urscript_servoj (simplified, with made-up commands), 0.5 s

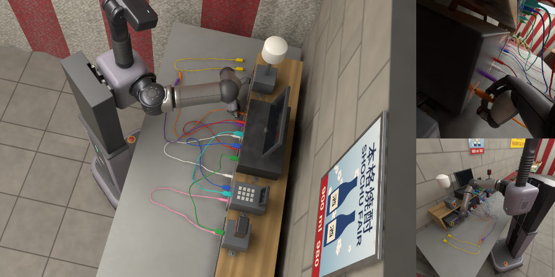R joints 95 31 42 90 83 88 27, 454 -265 30, 31 -34 -89, -74 -67 0, 0, tips 13 32 87, 15 48 92, 5 38 52, -9 37 47. Torso joints 790. Base. Camera -329 -879 1816, 30 30 -91, 81 -59 7
servoj([1.6643, 0.5339, 0.7291, 1.5698, 1.4522, 1.5382, 0.4794])
rq_move(255)
set_thumb([0.013, 0.032, 0.087])
set_index([0.015, 0.048, 0.092])
set_middle([0.005, 0.038, 0.052])
set_ring([-0.009, 0.037, 0.047])
set_torso([0.790])
set_base([0.000, 0.000, 0.0000])

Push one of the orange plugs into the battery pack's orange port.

servoj([1.6635, 0.5377, 0.7256, 1.5524, 1.4434, 1.5332, 0.4631])
set_thumb([0.019, 0.055, 0.071])
set_index([0.022, 0.022, 0.069])
set_middle([0.005, 0.038, 0.053])
set_ring([-0.009, 0.036, 0.048])
set_base([0.000, 0.000, -0.0001])
